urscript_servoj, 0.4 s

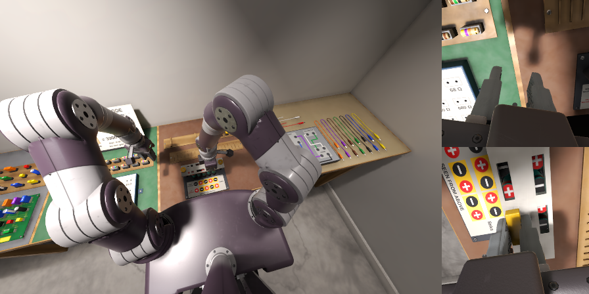R joints -33 11 33 116 -1 20 -56, 305 -30 94, 0 -1 -100, 100 1 0, 15. L joints 9 14 26 107 0 33 -28, 398 244 135, -1 0 -100, -33 -94 0, 33. Torso joints 742. Base. Camera 9 -14 753, 51 -11 -85, -22 -98 0
servoj([-0.5808, 0.1947, 0.5746, 2.0278, -0.0196, 0.3436, -0.9801]) # right
rq_move(215) # right
servoj([0.1605, 0.2460, 0.4536, 1.8727, -0.0035, 0.5748, -0.4933]) # left
rq_move(165) # left
set_torso([0.742])
set_base([0.000, 0.000, 0.0000])

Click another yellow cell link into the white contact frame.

servoj([-0.5803, 0.1918, 0.5728, 2.0294, -0.0188, 0.3478, -0.9811]) # right
rq_move(180) # right
servoj([0.1604, 0.2480, 0.4542, 1.8716, -0.0036, 0.5738, -0.4931]) # left
set_base([0.000, 0.000, 0.0001])
